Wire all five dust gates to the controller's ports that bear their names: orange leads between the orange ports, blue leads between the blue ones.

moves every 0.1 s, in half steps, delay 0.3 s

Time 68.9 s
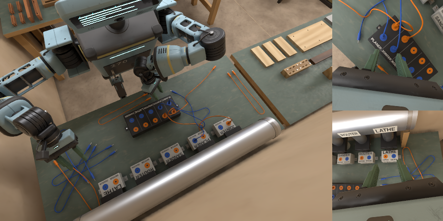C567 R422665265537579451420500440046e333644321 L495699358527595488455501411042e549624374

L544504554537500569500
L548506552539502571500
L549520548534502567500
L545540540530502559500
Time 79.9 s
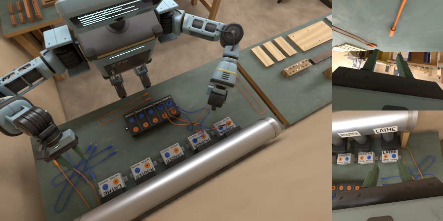C567 R422665265537579451420500440046e333644321 L582716382530562573407499538046e581646408

L500552500
L500552500
L500542500498500499500
L500528500
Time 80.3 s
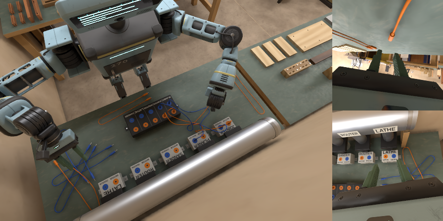C567 R422665265537579451420500440046e333644321 L582722382530561573407500538030e580649407

L500516500500500500497
L500506500500500500497
hold
L500500500500500500473
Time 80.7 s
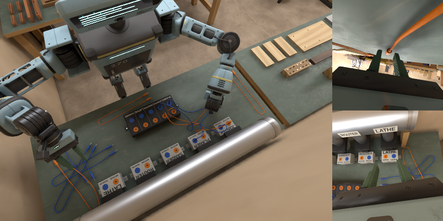C567 R422665265537579451420500440046e333644321 L582731382530561573407500538030e579654404

hold
hold
hold
hold
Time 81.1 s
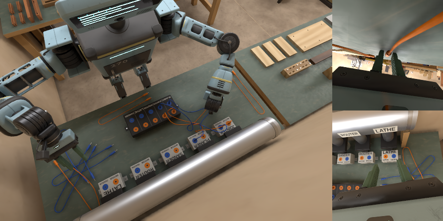C567 R422665265537579451420500440046e333644321 L582731382530561573407500537013e579654404

hold
L498492496496500499500e502486501
L495478486491498498500
L489460471481496498500
L483446454470494497500
L477430434456490494500
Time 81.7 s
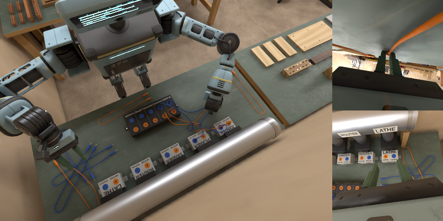C567 R422665265537579451420500440046e333644321 L582731381530562573407501538011e579653404

L474422419448488492500
L470416411442486493500e503450520
L468416410439484494500e501452518
L468420404437484497500e499462514
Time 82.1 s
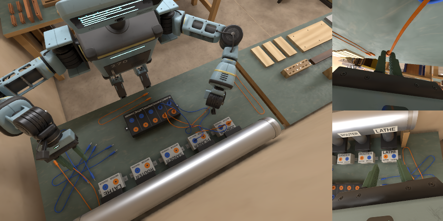C567 R422665265537579451420500440046e333644321 L578719372529575559406512532011e581646407

L466430400436482501500e500472510
L463438391435482503500
L461456384435482505500
L459470377433480509500
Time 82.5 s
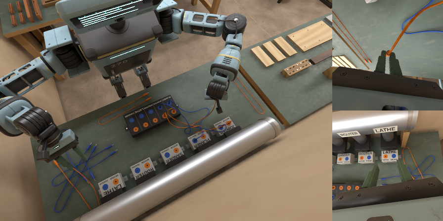C567 R422665265537579451420500440046e333644321 L572702352528593524404526512011e581636411

L457486376431480510500
L459510390437484512500e496524479
L464532409445488513500e499536484
L472556438457492513500e501546488
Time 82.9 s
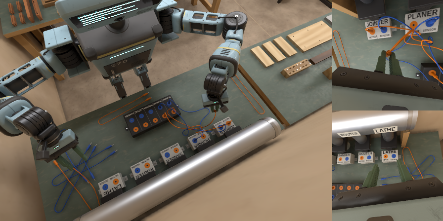C567 R422665265537579451420500440046e333644321 L563690327525595481404522485011e580634409

L480576464471494508500e502552491
L489578484485498503500e501546493
L496572495e497538490
L500552500
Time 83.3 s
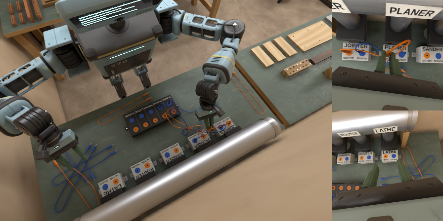C567 R422665265537579451420500440046e333644321 L556696308521582447405504469011e579641405

L499534502500500500500
hold
hold
L500500500
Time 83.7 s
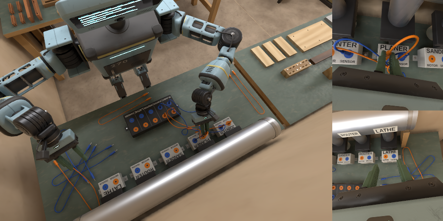C567 R422665265537579451420500440046e333644321 L555711305520579442406500467011e579650404

hold
L500502500
L500506500
L501512498
L500516500
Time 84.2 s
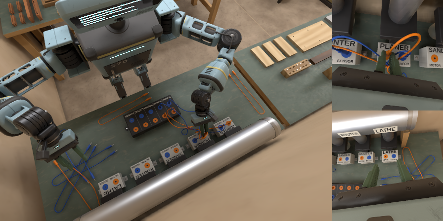C567 R422665265537579451420500440046e333644321 L554712305520579442406500467011e579650404

L500518500
L500518500
L500516500
L500514500
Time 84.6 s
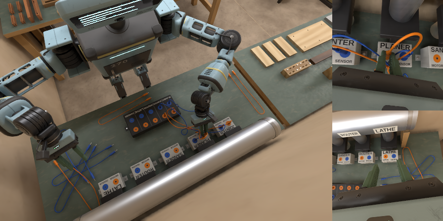C567 R422665265537579451420500440046e333644321 L554715305520579442406500467011e579651403

L499514502
hold
L499512502
hold
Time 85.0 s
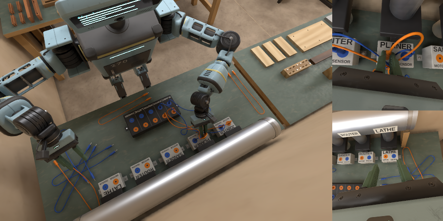C567 R422665265537579451420500440046e333644321 L555717305520578441406500467011e579653403

hold
L499520502
L500528500
L502532501
L502536501
L500532503
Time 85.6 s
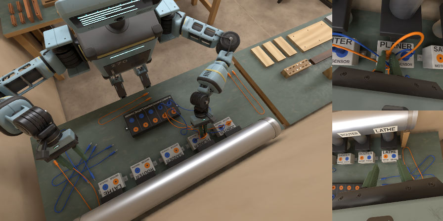C567 R422665265537579451420500440046e333644321 L555717305521578440406500467011e579654403

L500520503e498496493
L500508503
L502500501
L502498501
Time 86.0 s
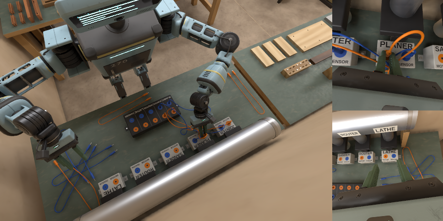C567 R422665265537579451420500440046e333644321 L555719305521577440406500467011e579655403

hold
hold
hold
L500500500501500498515
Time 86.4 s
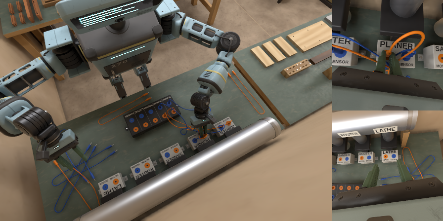C567 R422665265537579451420500440046e333644321 L555719305520579442405500467011e579653403

L500502500501500498516
hold
L502502501
L499494504
L497482510
